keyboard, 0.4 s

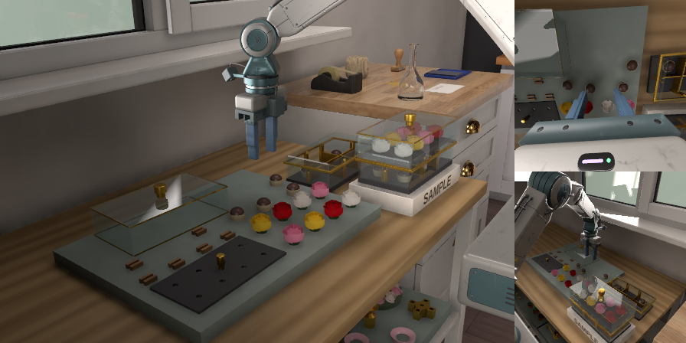R -2 341 1035, -2 100 2, 61 0 79, 48. Base. Camera 480, -1 35 94, 100 4 0

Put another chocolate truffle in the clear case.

> a43 f28 s69 k1 l1
